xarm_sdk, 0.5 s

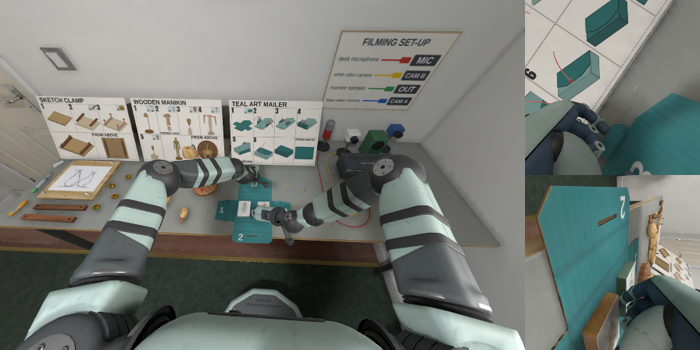R 465 20 9, 64 2 -77, -2 100 1, 48, tips 7 -2 104, 10 81 105, 5 36 62, -8 34 54. L 639 65 5, 11 -1 -99, -98 14 -11, 30, tips 13 -10 91, 13 -68 91, 5 -36 63, -8 -34 56. Base. Camera 129 3 665, 63 3 -78, 5 -100 0
right.set_servo_cartesian([464.6, 20.3, 8.7, 179.1, 39.8, -179.6])
right.set_gripper_position(508)
right.move_thumb(7.3, -2.0, 104.2)
right.move_index(9.6, 81.3, 104.9)
right.move_middle(5.3, 36.2, 61.7)
right.move_ring(-8.1, 34.4, 54.0)
left.set_servo_cartesian([638.5, 65.1, 4.8, -173.9, 0.2, -97.9])
left.set_gripper_position(318)
left.move_thumb(13.0, -9.7, 90.9)
left.move_index(13.1, -68.4, 91.4)
left.move_middle(5.2, -36.5, 62.6)
left.move_ring(-8.1, -33.7, 55.8)
base.move(0.0, 0.0, 0.0)

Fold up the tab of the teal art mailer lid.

right.set_servo_cartesian([466.3, 18.5, 1.4, 179.9, 39.5, -179.0])
right.set_gripper_position(502)
right.move_thumb(12.8, -1.7, 105.1)
right.move_index(12.5, 80.0, 105.6)
right.move_middle(5.3, 36.3, 61.9)
right.move_ring(-8.1, 34.4, 54.1)
left.set_servo_cartesian([627.3, 66.1, 5.7, -167.6, -0.2, -97.4])
left.set_gripper_position(317)
left.move_thumb(12.8, -9.4, 90.9)
left.move_index(12.5, -67.4, 91.7)
left.move_middle(5.2, -36.5, 62.7)
base.move(0.1, 0.0, 0.0)
